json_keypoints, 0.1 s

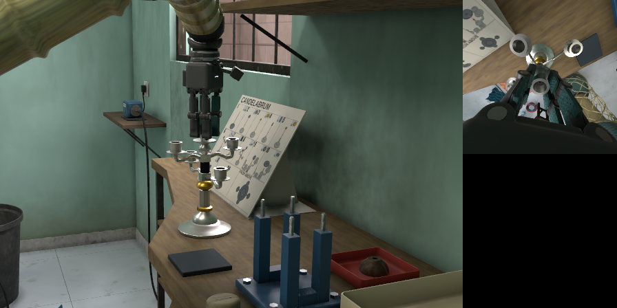R 754 56 1059, 0 0 -100, -77 -64 0, 25. Camera 282 -1122 1259, 41 89 -20, 91 -41 1
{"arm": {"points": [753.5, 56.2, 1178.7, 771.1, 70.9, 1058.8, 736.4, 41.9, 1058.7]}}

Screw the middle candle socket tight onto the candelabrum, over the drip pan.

{"arm": {"points": [752.5, 56.1, 1177.7, 772.5, 59.5, 1057.8, 734.0, 51.0, 1057.6]}}
